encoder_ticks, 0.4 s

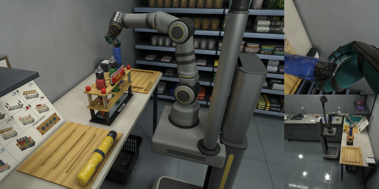R joints 10 3 -3 90 -43 46 3, 502 -217 1230, -8 -66 -75, 98 -18 5, 48, tips 13 8 104, 18 68 106, 3 70 105. Torso joints 581. Base. Camera 15 769 1524, 27 -82 -51, -95 -31 -2
2165,2087,2009,3076,1561,2571,2078,48,13,8,104,18,68,106,3,70,105,581,0,0,2048

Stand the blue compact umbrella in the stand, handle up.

2162,2085,2007,3123,1530,2540,2122,34,13,25,102,18,58,104,4,64,104,581,0,0,2048
